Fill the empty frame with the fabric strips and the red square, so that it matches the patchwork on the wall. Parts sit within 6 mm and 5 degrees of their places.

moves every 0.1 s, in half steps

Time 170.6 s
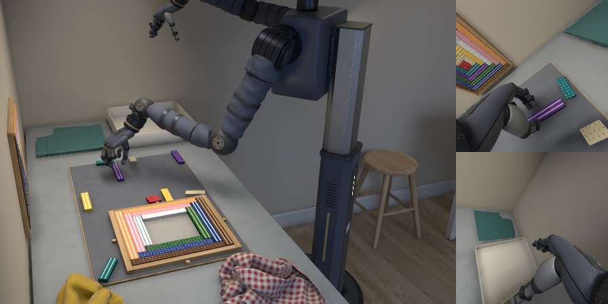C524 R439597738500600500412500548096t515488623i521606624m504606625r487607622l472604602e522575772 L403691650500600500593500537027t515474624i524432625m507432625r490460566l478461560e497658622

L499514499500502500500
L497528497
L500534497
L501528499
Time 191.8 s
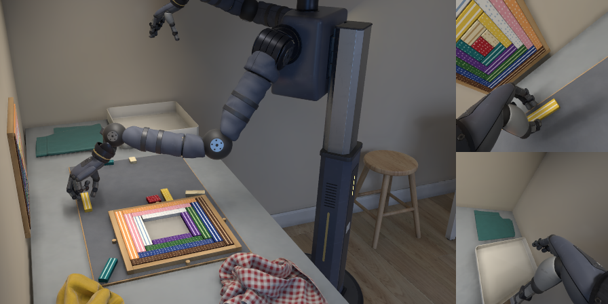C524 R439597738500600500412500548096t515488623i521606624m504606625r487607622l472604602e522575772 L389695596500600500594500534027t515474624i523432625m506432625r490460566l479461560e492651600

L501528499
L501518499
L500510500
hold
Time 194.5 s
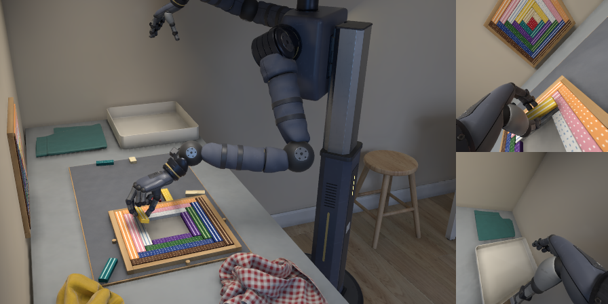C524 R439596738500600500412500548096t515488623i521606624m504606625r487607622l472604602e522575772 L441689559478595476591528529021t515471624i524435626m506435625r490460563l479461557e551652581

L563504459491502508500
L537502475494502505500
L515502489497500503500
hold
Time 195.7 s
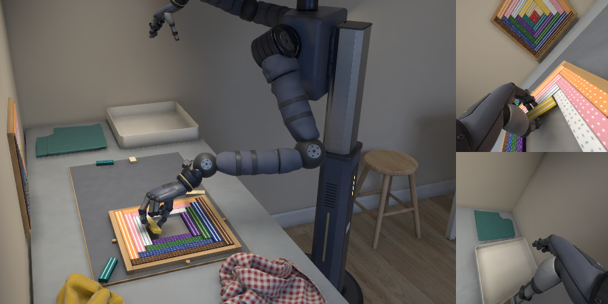C524 R439597738500600500412500548096t515488623i521606624m504606625r487607622l472604602e522575772 L447694555475593471590533529021t515471624i524435626m506435625r490460563l479461557e561652585

L501504499510500505500
L503506494521500508500
L502506493524500508500
L502506496519500507500t500498500m500501500
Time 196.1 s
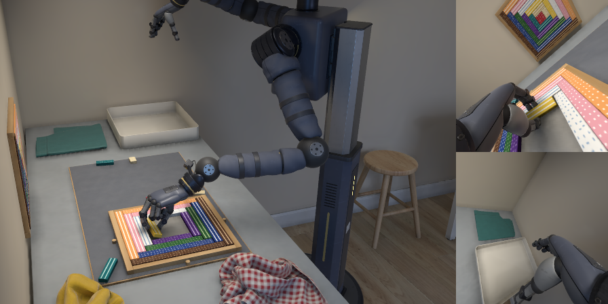C524 R439596738500600500412500548096t515488623i521606624m504606625r487607622l472604602e522575772 L447695555471594484588533533021t515471624i524435626m506435625r490460563l479461557e562649582

L501502499511500503500t500499500
L500498500504500502500t500501500i500499500m500499500
Lt500502500i500497500m500498500
L500498500t500503500i500496500m500496500
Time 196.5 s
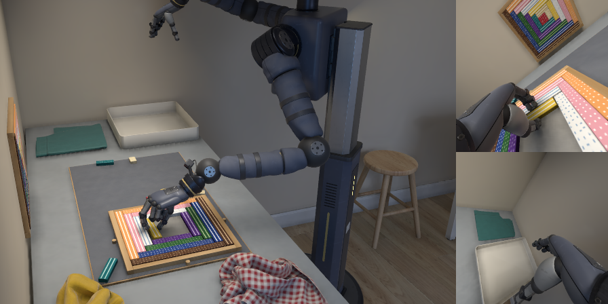C524 R439597738500600500412500548096t515488623i521606624m504606625r487607622l472604602e522575772 L447695555469594487588533535025t515473625i524433626m506433626r490460563l479461557e562648581

Lt500504500i500496500m500496500
Lr500500502l500500502
Li500499500
Lr500500502
L492500497l500500501
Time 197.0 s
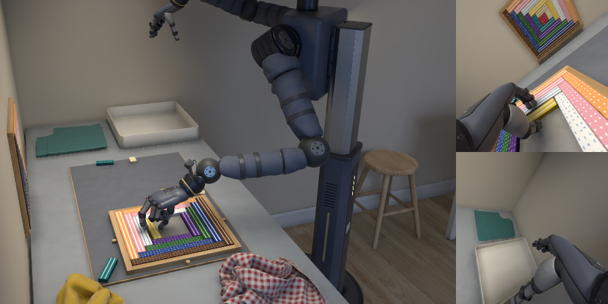C524 R439597738500600500412500548096t515488623i521606624m504606625r487607622l472604602e522575772 L447695555469594487588533535031t515476625i524430626m506430626r490460565l479461559e562648581

L483500493r500500501
L485500495
hold
L501498501
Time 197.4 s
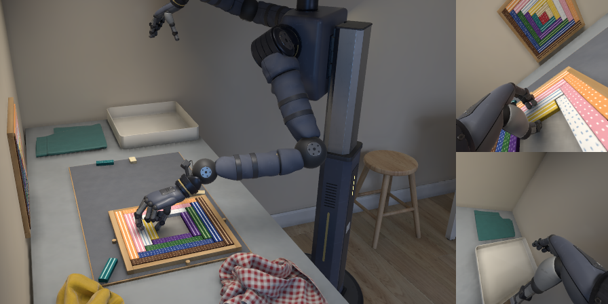C524 R439597738500600500412500548096t515488623i521606624m504606625r487607622l472604602e522575772 L445695554470594487588533535032t515477625i524430626m506430626r490460566l479461559e560648579

L504496502
L507480502
L504466504t500498500i500501500m500501500
L503470519502500496500t500496499i500502499m500502499r500500499l500500499
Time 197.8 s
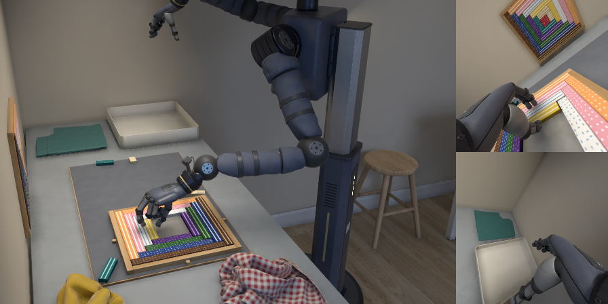C524 R439597738500600500412500548096t515488623i521606624m504606625r487607622l472604602e522575772 L446691554469594487588533535031t515476625i524430626m506430626r490460566l479461559e562647579

L504484540503500492500t500499500i500501500m500501500r500500501l500500501
L507492567505502488500t500497500i500502500m500501500r500500499l500500499
L506492587506502486500t500498500m500501500
L508494598507502483500t500501500i500501500r500500501l501500500e489520524
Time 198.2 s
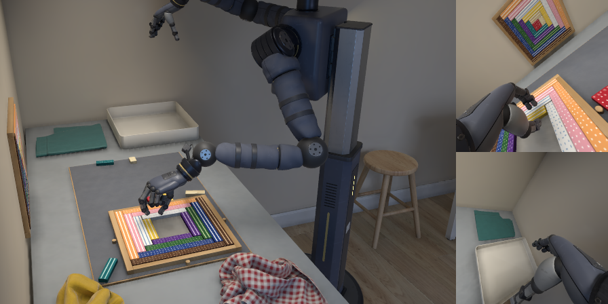C524 R439597738500600500412500548096t515488623i521606624m504606625r487607622l472604602e522575772 L447689567477597490590525535026t515473624i524432625m506432625r490460565l478461558e561650582

L509496600507502483500t500501500
L509500600507502483500l500500501e479518519
L508502601507502483500e473514506
L508504598507502483500e468516510
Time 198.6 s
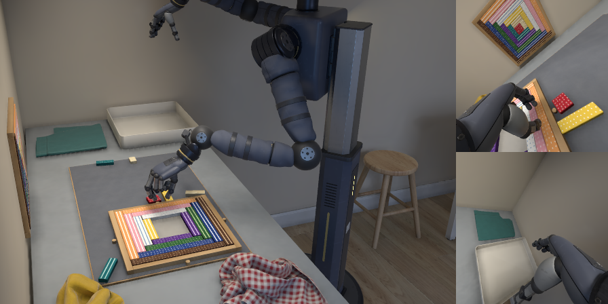C524 R439597738500600500412500548096t515488623i521606624m504606625r487607622l472604602e522575772 L450689589489599495593512535027t515474624i524433625m506432625r490460566l479461559e557654586

L508508592507500483500e469522525
L506510575508500485500
L506510554506502489500
L503506527503502494500
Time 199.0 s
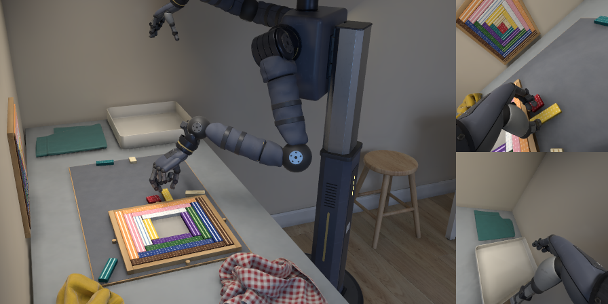C524 R439597738500600500412500548096t515488623i521606624m504606625r487607622l472604602e522575772 L452691605499600499594501534027t515474624i524433625m506432625r490460566l479461560e552658591

hold
L500500500
hold
L500502500
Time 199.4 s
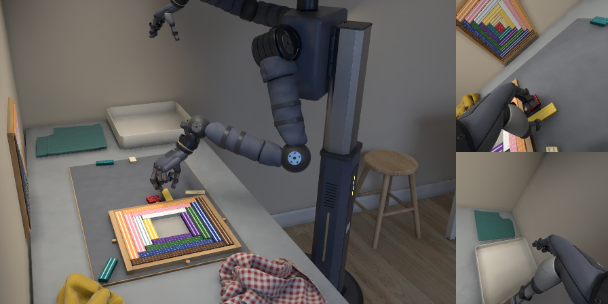C524 R439597738500600500412500548096t515488623i521606624m504606625r487607622l472604602e522575772 L452691607500600500594500534027t515474624i524433625m506432625r490460566l479461560e551658592

L500514500501500499500
L501528499e501494486
L501532499e500490476
L501528499e500490479
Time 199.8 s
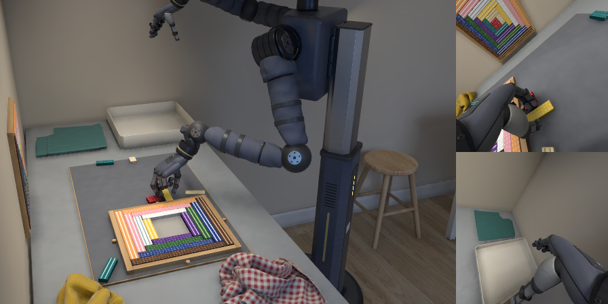C524 R439597738500600500412500548096t515488623i521606624m504606625r487607622l472604602e522575772 L452696606500600500594500534027t515474624i524433625m506432625r490460566l479461560e551657589

L501518499500500500500
L500510500
Lm500498501
Lm500497502
Lt500496500i500504500m500501502
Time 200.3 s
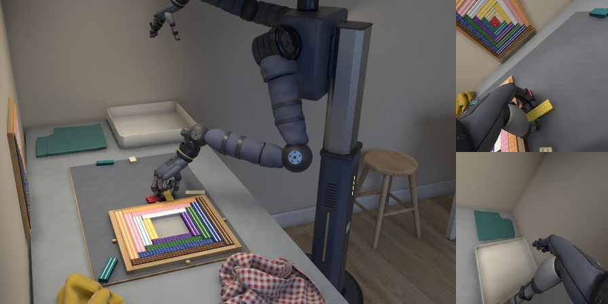C524 R439596738500600500412500548096t515488623i521606624m504606625r487607622l472604602e522575772 L452698606500600500594500534025t515474624i524433625m506435624r490460566l479461560e551656588

Lt500495500i500505500m500502501
Lt500498500i500505500m500503501
Lt500501500i500505500m500498500
Lt500496499i500501500m500501500r500500499
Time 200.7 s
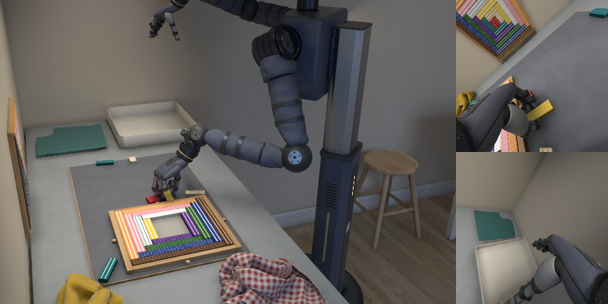C524 R439597738500600500412500548096t515488623i521606624m504606625r487607622l472604602e522575772 L452698606500600500594500534021t515474625i524437626m506437625r490460566l479461560e551656588

Lt500494499r500500498l500500498
L500502500r500500497
L500490500t500495499
L500476500
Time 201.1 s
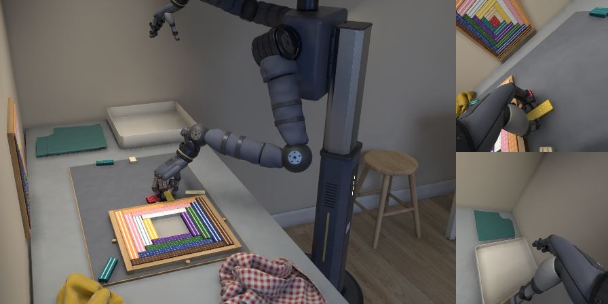C524 R439597738500600500412500548096t515488623i521606624m504606625r487607622l472604602e522575772 L452697606500600500594500534021t515472625i524436626m506437626r491460564l478461558e551656588

L500476494500490497500
L501482489500480494500i499502499r499499499l501499499
L501484480500472492500
L501482472499468490500
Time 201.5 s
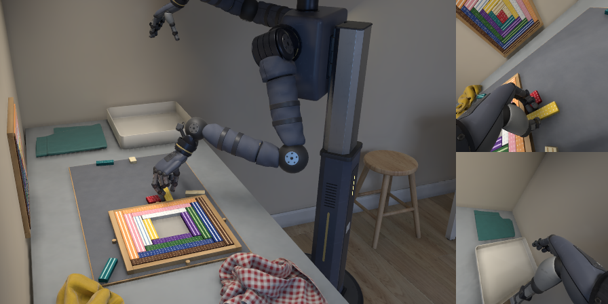C524 R439596738500600500412500548096t515488623i521606624m504606625r487607622l472604602e522575772 L452693604504600501589496546017t515469624i523438625m506438625r490459563l479460557e548658591

L502482469499464490500t500498500i500501500
L502484469499464490500i501502500m500503500r500501503l500501503
L502488469502464490500t500497500i501504500m500505500
L502490469502464490500i500504500m500505500
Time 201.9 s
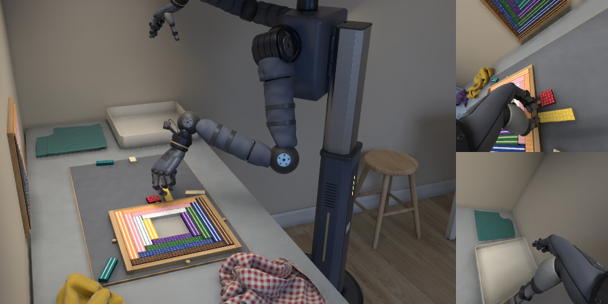C524 R439596738500600500412500548096t515488623i521606624m504606625r487607622l472604602e522575772 L453690597510599503573490567012t515467624i524440625m506441625r490460565l479461559e542661596

L502494469502466490500t500497500i500504500m500505500
L500496467502466490500t500497500i500504500m500505500e464506508
L501498477502476493500i500504500m500505500e476502503
L500498492500490497500t500497501i500505500m500504500
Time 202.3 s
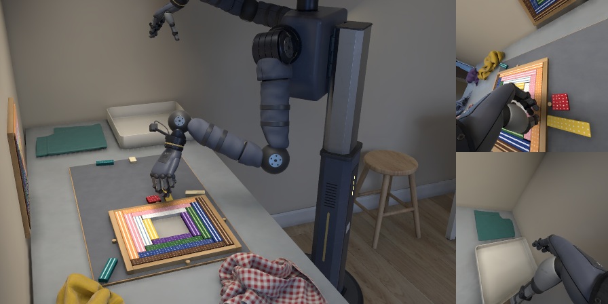C524 R439597738500600500412500548096t515488623i521606624m504606625r487607622l472604602e522575772 L453688592515599508555485582002t515463624i524445625m506447625r490460566l479461560e536663599

Lt500497501i500505500
L500500500500500500500t500496500i500503500
L500500500t500498499m500501499
Lt500496499i499502499m500502499r500499499l500500499
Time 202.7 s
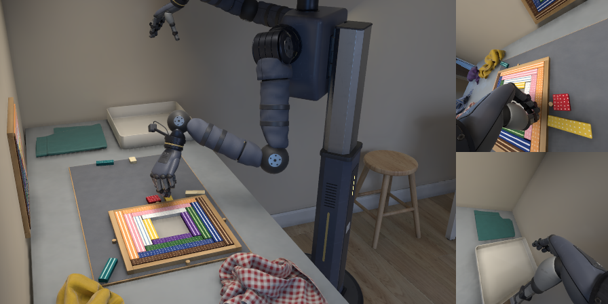C524 R439596738500600500412500548096t515488623i521606624m504606625r487607622l472604602e522575772 L453689591516598508554485582000t515460624i524449626m506449625r490460566l479461560e536662599

L500500503499504501500t500498500i499500500m500500499
L501500510498514504500t500505500i501493501m500493501
L500502518498522504500t500512500i501486501m500485501r500500501l501500501
L500502524498528507500t500514500i500484501m500484501
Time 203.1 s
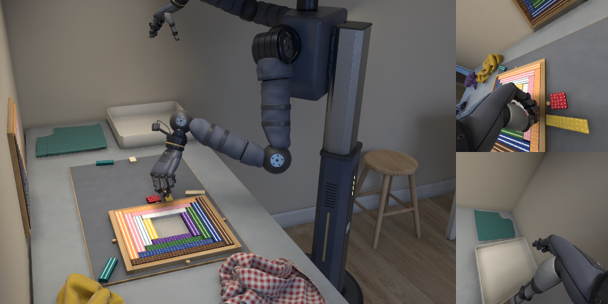C524 R439597738500600500412500548096t515488623i521606624m504606625r487607622l472604602e522575772 L453689593514599506562486577007t515465624i524443626m506442626r490459565l478461559e538662598

L499500528498532510500i499489499m500490500
L498500531498534510500
L498500531498534510500
L500502530500534508500
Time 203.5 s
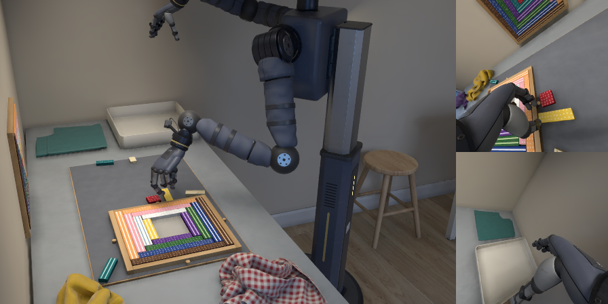C524 R439597738500600500412500548096t515488623i521606624m504606625r487607622l472604602e522575772 L452689599508600501580493560027t515474624i523432625m506433626r490460566l479461560e544660594

L500506530500534508500
L499508528500532508500
L499508525501530510500
L499506520502526509500e517484471
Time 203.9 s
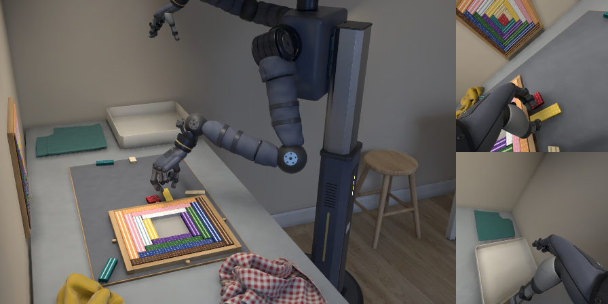C524 R439597738500600500412500548096t515488623i521606624m504606625r487607622l472604602e522575772 L452690605502600499592498540027t515474624i523432625m506432626r490460566l479461560e549658590

L499504511501518504500e511486476
Le505494490
hold
L500500500
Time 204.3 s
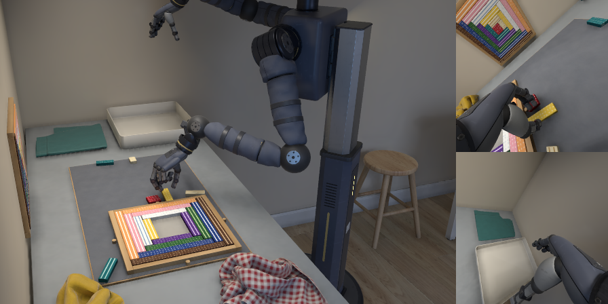C524 R439597738500600500412500548096t515488623i521606624m504606625r487607622l472604602e522575772 L452691607500600500595500532027t515474624i523432625m506432626r490460566l479461560e550656587

hold
L500506500501500501500
L503520500
L503530500
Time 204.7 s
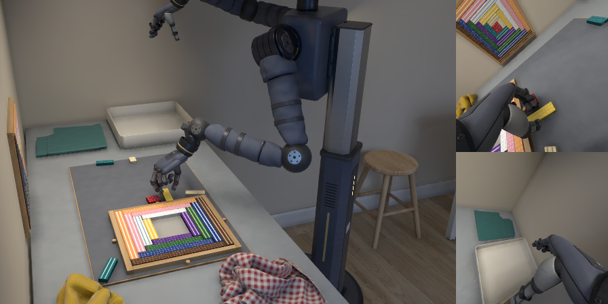C524 R439597738500600500412500548096t515488623i521606624m504606625r487607622l472604602e522575772 L452694607500600500595500532027t515474624i523432625m506432626r490460566l479461560e551656588

L503532500
L500524500
L500514500
L500506500
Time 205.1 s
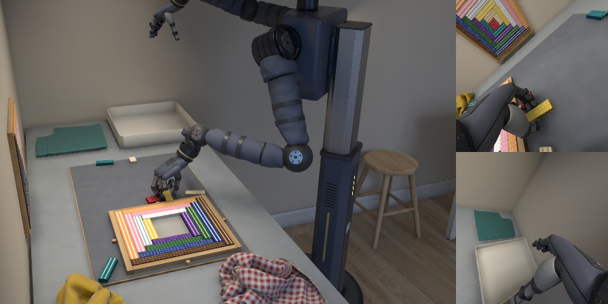C524 R439596738500600500412500548096t515488623i521606624m504606625r487607622l472604602e522575772 L452698607499600500595500532027t515474624i523432625m506434625r490460566l479461560e552656589

Lm500498500
hold
Lt500495500i500503501m500503501
Li500504500m500503501
Lt500495500i500505500m500504501
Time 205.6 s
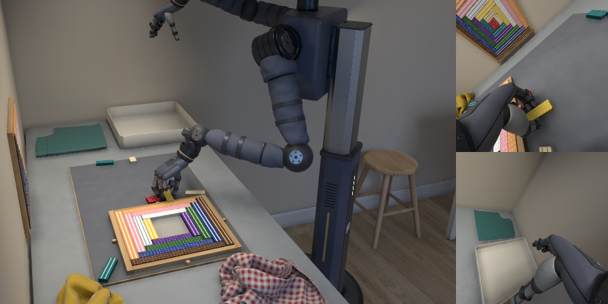C524 R439597738500600500412500548096t515488623i521606624m504606625r487607622l472604602e522575772 L452698607499600500595500532022t515472625i523434626m506436625r490460566l479461560e552656589

Lt499500500i500506500m500499500
Lt500498499i500501499m500501499
Lt500495499i500501499m500502499r500500499l500500499
L500500500r500500498l500500498
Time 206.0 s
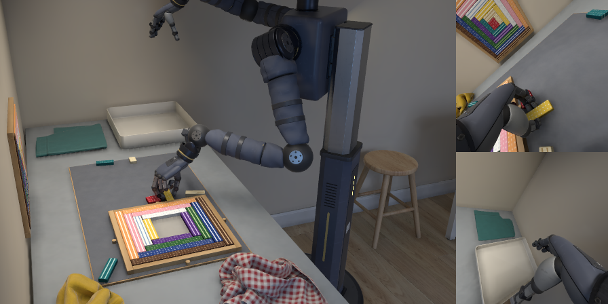C524 R439597738500600500412500548096t515488623i521606624m504606625r487607622l472604602e522575772 L452698607500600500595500532021t515472625i524436625m506436625r490460566l479461560e552656589

L500486500r500500497
L500474500l500499498
L500476494499490499500
L499482487499480496500
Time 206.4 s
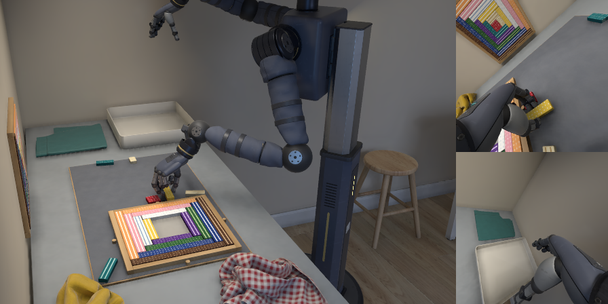C524 R439596738500600500412500548096t515488623i521606624m504606625r487607622l472604602e522575772 L452694606500600500594500534021t515471625i524436625m506436626r490460563l478460557e551657589

L501484480500472492500
L501482472499466490500
L502482469499464490500m500502499
L502484469500464492500i500501500e467512517
